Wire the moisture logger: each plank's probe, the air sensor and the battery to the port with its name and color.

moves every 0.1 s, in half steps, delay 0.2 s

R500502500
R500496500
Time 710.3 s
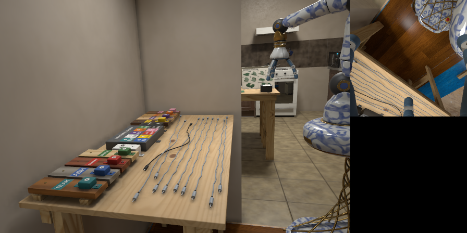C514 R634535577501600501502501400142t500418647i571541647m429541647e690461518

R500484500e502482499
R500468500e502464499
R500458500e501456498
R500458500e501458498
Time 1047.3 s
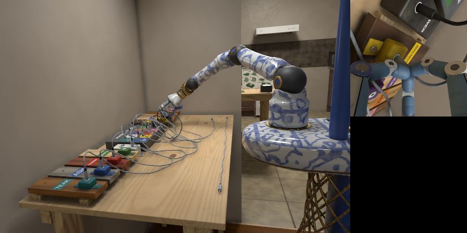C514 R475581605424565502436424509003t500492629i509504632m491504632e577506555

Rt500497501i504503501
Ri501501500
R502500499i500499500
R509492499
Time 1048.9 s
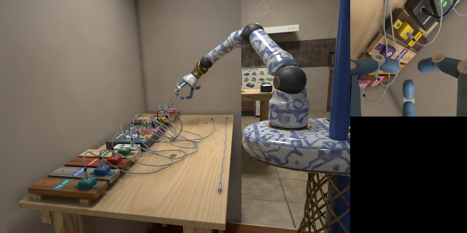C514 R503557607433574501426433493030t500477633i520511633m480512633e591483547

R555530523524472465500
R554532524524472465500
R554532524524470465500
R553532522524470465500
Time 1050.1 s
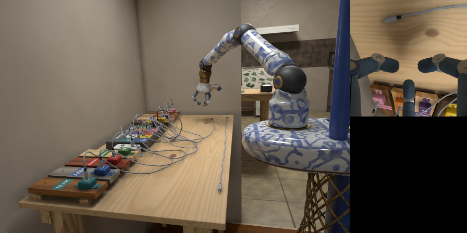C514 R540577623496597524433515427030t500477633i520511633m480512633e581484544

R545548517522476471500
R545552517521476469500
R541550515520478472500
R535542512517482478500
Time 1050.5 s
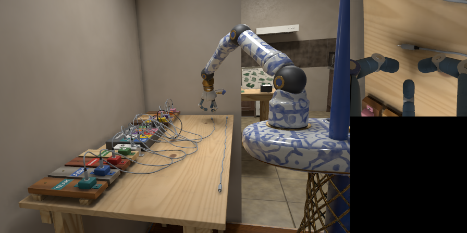C514 R551586627510591540455540421030t500477633i520511633m480512633e576484542

R524530509511486484500
R512518505507494491500
hold
hold
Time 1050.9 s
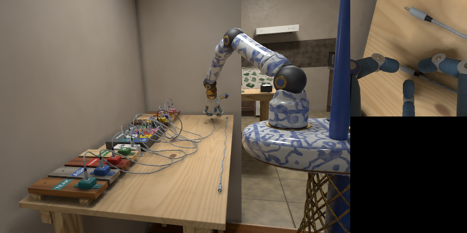C514 R558594630518584551472554421030t500477633i520511633m480512633e567488541

hold
R496508500500490500500t500504500i498499500m502498500
R489514502500478500500t500505498i496498498m504498498
R486518504500466500500t500512493i485491490m515491490
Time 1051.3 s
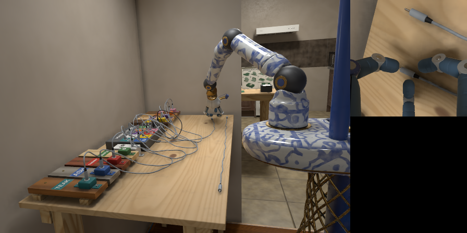C514 R558594630517584552473555421030t500477633i520511633m480512633e566488541

R482522506500460500500t500501499i498499499m502499499
R484522505500466500500t500507497i490494494m510494494
R489522502500476500500t500495504i506503505m494503505
R496520500500486500500
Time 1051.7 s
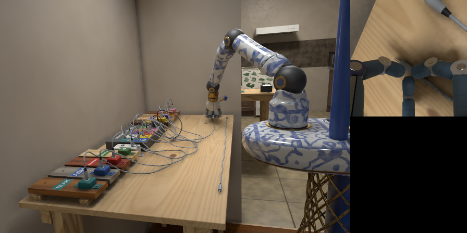C514 R554598631504584554494554416012t500485629i512507628m488507628e569489542

R498518501t500495503
Ri503502502m497502502
hold
Ri501502501
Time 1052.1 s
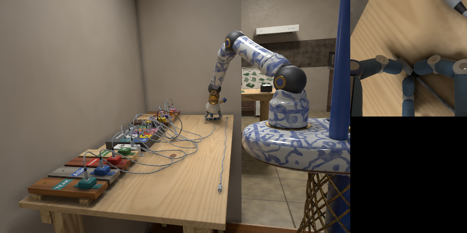C514 R553601631500584554501554416020t500481633i516508632m485508632e570491544

Rm498502501
Rt500504500i499500501m501500501
Rt500505500i497499501m503499501
Rt500505500i496499501
Rt500504500i496499500m504498500
R500506500t500504500i495498500m505498500
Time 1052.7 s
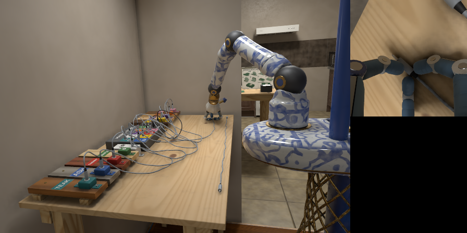C514 R553601631500584554501554416016t500485633i514507633m486507632e570491544

Rt500499500i495498500
Ri496498500m505498500
Rt500502499i498499498m503499498
Rt500504498i496499496m504498496
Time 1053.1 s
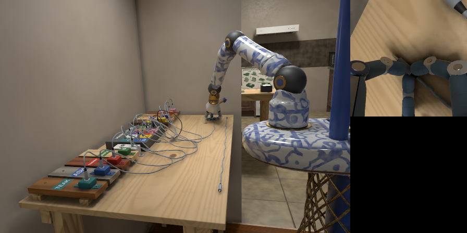C514 R553601631500584554501554416009t500487633i511505633m489506633e570491544

hold
Rt500503499i495498497m504498497
Ri495498497m505498497
Ri494498496m506498496
R500500500
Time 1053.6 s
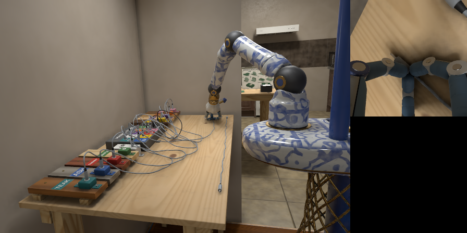C514 R553601631500584554501554416006t500490630i510505632m490505632e570491544

R500494500
R502488499
R502484499t500502500i493498496m507498496
R500478500t500503499i494497496m506497496
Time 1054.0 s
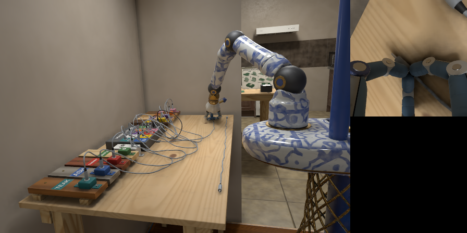C514 R553600631500584554501554416005t500490631i510505632m490505632e570490544

R500474500
R499468498
R501468497
R500480500t500502500i493498496m507498496
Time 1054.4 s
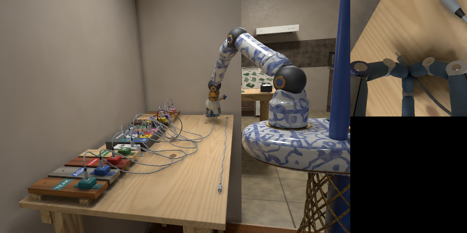C514 R553594631500584554501554416003t500492630i509504632m491504632e574486543

R500494500
hold
hold
R493492500497508506500
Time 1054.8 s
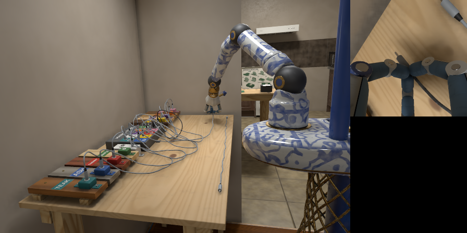C514 R553590631500584554501554416002t500493630i509504632m491504632e576484542

R485480498492518514500
R476466495489526521500
R469456495485534525500
R466454494482538529500
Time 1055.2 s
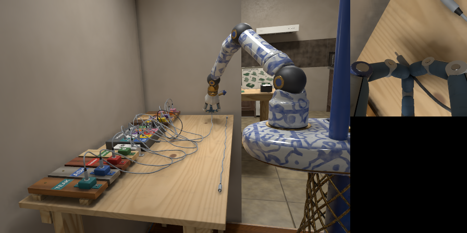C514 R551588631499585552493552415002t500493630i509504632m491504632e578483543

R465456495482538529500
R460458496482536529500
R457460495484536528500
R456462493484538528500
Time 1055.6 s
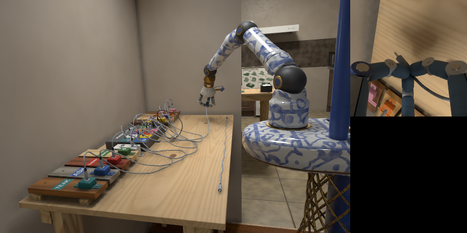C514 R544578630494590543460537416002t500493630i509504633m491504633e583481543

R454464493482538529500
R455468494482536529500
R455468494484536528500
R454468493484538528500
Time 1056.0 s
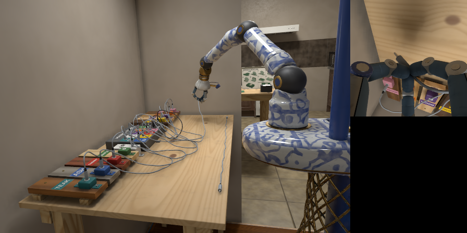C514 R534569628485593534432515429002t500493630i509504633m491504633e583481543

R454468493484538528500
R452470494482536529500
R451474492482536529500
R450476490484536528500
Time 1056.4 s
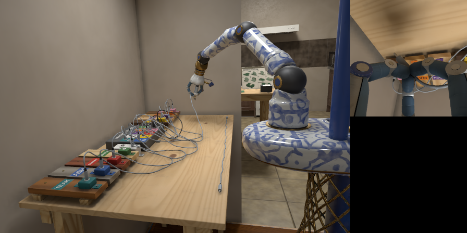C514 R524561627474592529413491451002t500493630i509504633m491504633e582482543

R450478490484538528500
R449482493484538528500
R448486491485536530500
R446492490483536531500
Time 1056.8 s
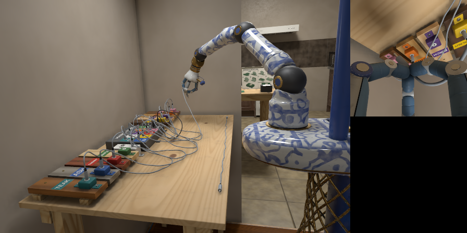C514 R512555625463589526408467480002t500493630i509504633m491504633e580482543

R446496490482538529500
R447504492485536525500
R447512492486532524500
R449520496487528522500
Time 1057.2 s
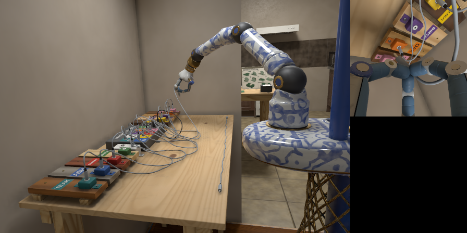C514 R500552623451583528416447511002t500493630i509504633m491504633e577482542

R454528501491522517500
R459542506495514512500
R465554511497508506500
R470560516
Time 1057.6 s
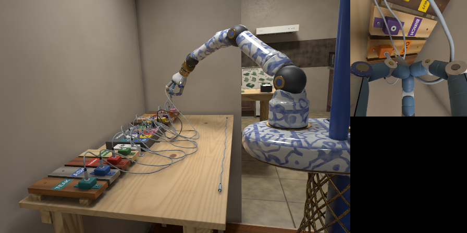C514 R489556622445577531430437533002t500493630i509504633m491504633e572486542

R474556515501500502500
R482546508
R490536506
R495520503
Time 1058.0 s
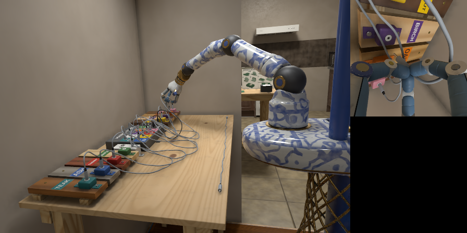C514 R482568625444576532433435536002t500493630i509504633m491504633e566496546

hold
hold
hold
hold
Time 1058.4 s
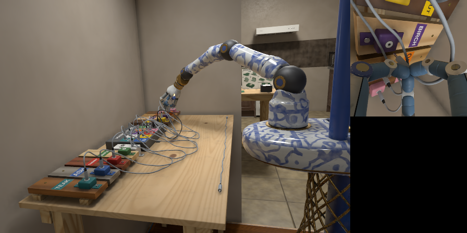C514 R480573626444576532433435536002t500493630i509504633m491504633e565500547

R503504498499504503500
R504506495497508506500
R504508495495510508500
R504508495494508506500
R503508494494508506500
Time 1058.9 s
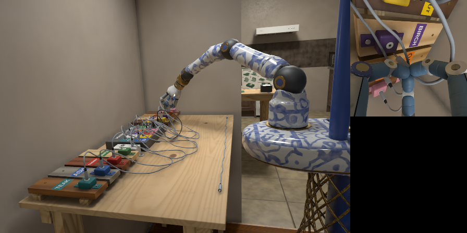C514 R480573625443575533436434539002t500493630i509504633m491504633e566499547

R503510494495508508500
R502510499
R498512504
R497514506
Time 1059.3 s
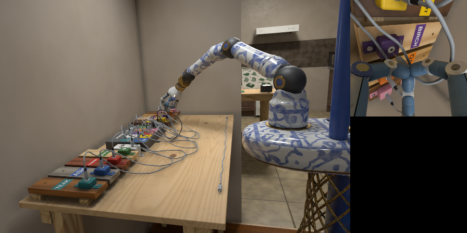C514 R481575624441573534442432546002t500493630i509504633m491504633e568498547

R499514505
R499510503
R499508503
R498510501
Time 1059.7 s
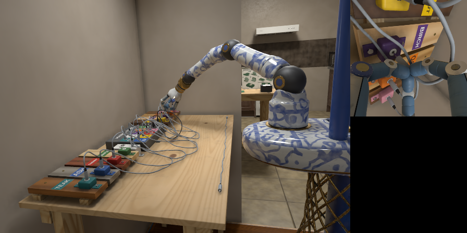C514 R481577625441573534442432546002t500493630i509504633m491504633e567500548

R502510499
R501508497
hold
R500504500i493497495m507497495
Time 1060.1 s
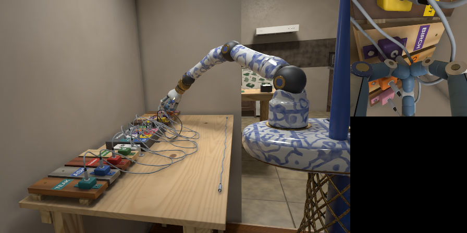C514 R480578625441573534442432545002t500493630i509504633m491504633e567501548

hold
hold
hold
hold
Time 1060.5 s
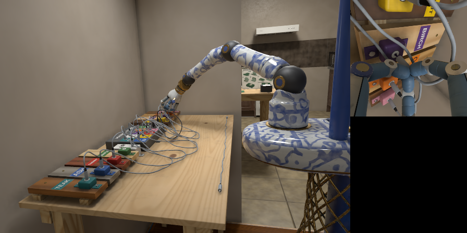C514 R481578625441573534442432545002t500493630i509504633m491504633e567501548

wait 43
R500506500t500503499i491496494m509496494
R500510500t500506496i486493489m514493489
R500516500t500508495i484492487m516491487
R500520500i483491486m516491486
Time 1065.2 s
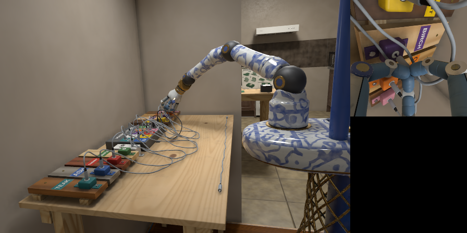C514 R481579625441573534442432545002t500494630i509504633m491505633e567501548

R498520501m516491486
R499524498
R499528498t500507496
R499532498
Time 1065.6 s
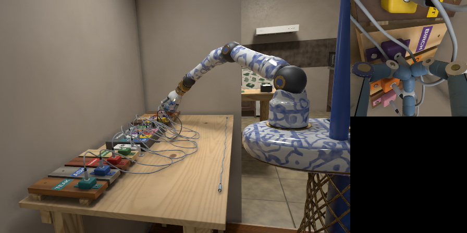C514 R481580625440573534443432545001t500495629i509505633m491505633e567502549

R498526501
R500522500
R498516501
R498508501
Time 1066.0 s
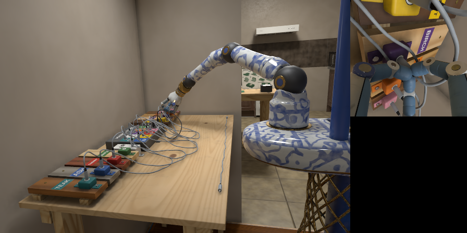C514 R481582625440572535443431545001t500496629i510506633m491506632e567503549

R498504501
R498500501
R500498500
R500498500
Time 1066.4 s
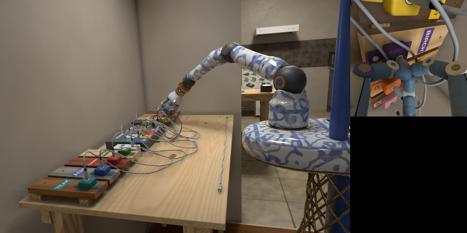C514 R481581625441573534442432546001t500496629i509505633m491505633e567503549

hold
hold
Rm517490486
Rt500503497i488494489m511494490
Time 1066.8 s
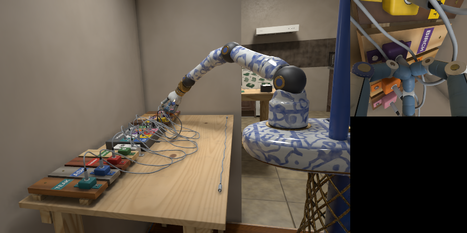C514 R480581625441573534442432546001t500495630i509504634m491505633e567503549

Rt500493501i498500496m501500496
Rt500487503i506505499m493504499
Rt500487503i508507500m492506500
Rt500492502i508507501m492506502
